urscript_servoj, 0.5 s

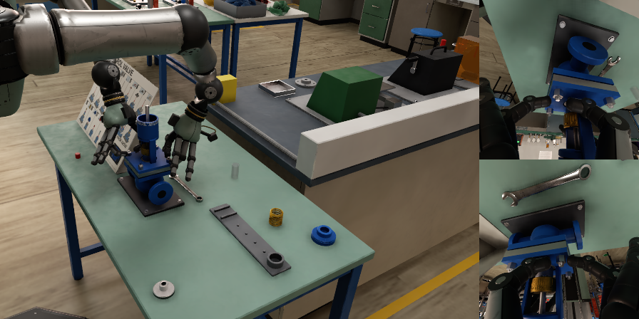R joints 93 4 -127 68 -65 44 -107, 478 -43 122, -49 8 -87, -17 -99 0, 22, tips 0 -21 129, 23 102 129, 0 19 130, -23 100 131. L joints 86 40 -117 123 -35 -16 -10, 399 28 127, 8 -49 -87, 99 16 0, 20, tips 0 19 128, 23 -102 130, 0 -19 131, -23 -103 129. Torso joints 790. Base. Camera -9 -1040 778, 51 70 -50, 83 -56 7
servoj([1.6172, 0.0679, -2.2122, 1.1853, -1.1301, 0.7699, -1.8607]) # right
rq_move(211) # right
set_thumb([0.000, -0.021, 0.129]) # right
set_index([0.023, 0.102, 0.129]) # right
set_middle([0.000, 0.019, 0.130]) # right
set_ring([-0.023, 0.100, 0.131]) # right
servoj([1.4977, 0.7028, -2.0372, 2.1538, -0.6168, -0.2730, -0.1786]) # left
rq_move(214) # left
set_thumb([0.000, 0.019, 0.128]) # left
set_index([0.023, -0.102, 0.130]) # left
set_middle([0.000, -0.019, 0.131]) # left
set_ring([-0.023, -0.103, 0.129]) # left
set_torso([0.790])
set_base([0.000, 0.000, 0.0000])

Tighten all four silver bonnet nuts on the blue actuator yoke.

servoj([1.6407, -0.0410, -2.3229, 1.1389, -1.1337, 0.8360, -2.0280]) # right
rq_move(212) # right
set_ring([-0.023, 0.104, 0.128]) # right
servoj([1.3980, 0.6957, -2.0262, 2.2693, -0.6384, -0.6928, 0.2759]) # left
rq_move(212) # left
set_thumb([0.000, 0.020, 0.129]) # left
set_index([0.023, -0.102, 0.129]) # left
set_base([0.000, 0.000, -0.0004])
